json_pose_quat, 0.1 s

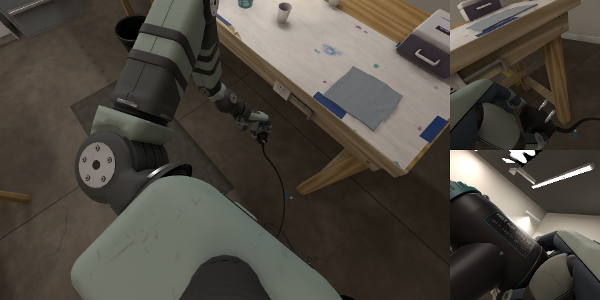R 272 -336 1103, 10 74 -66, 48 55 69, 59, tips 13 5 104, 19 82 106, 3 72 105, -12 68 104. L 426 126 786, -19 -46 -87, -92 39 -1, 20, tips 12 -16 105, 13 -61 105, 5 -38 54, -9 -35 48. Base. Head 39 67. Camera 99 34 1397, 30 24 -92, 63 -78 0
{"right": {"position": [0.272, -0.336, 1.103], "rotation": [0.059, -0.244, -0.878, -0.408], "gripper": 0.059, "thumb": [0.013, 0.005, 0.104], "index": [0.019, 0.082, 0.106], "middle": [0.003, 0.072, 0.105], "ring": [-0.012, 0.068, 0.104]}, "left": {"position": [0.426, 0.126, 0.786], "rotation": [0.213, 0.533, -0.806, 0.144], "gripper": 0.020, "thumb": [0.012, -0.016, 0.105], "index": [0.013, -0.061, 0.105], "middle": [0.005, -0.038, 0.054], "ring": [-0.009, -0.035, 0.048]}, "base": [0.000, 0.000, 0.000], "head": [0.678, 1.174]}

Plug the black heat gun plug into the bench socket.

{"right": {"position": [0.272, -0.337, 1.104], "rotation": [0.062, -0.246, -0.879, -0.405], "gripper": 0.044, "thumb": [0.018, 0.056, 0.086], "index": [0.016, 0.058, 0.108], "middle": [0.004, 0.059, 0.102], "ring": [-0.011, 0.060, 0.103]}, "left": {"position": [0.434, 0.135, 0.794], "rotation": [0.216, 0.593, -0.756, 0.174], "gripper": 0.005, "thumb": [0.014, -0.023, 0.104], "index": [0.014, -0.055, 0.104]}, "head": [0.677, 1.173]}
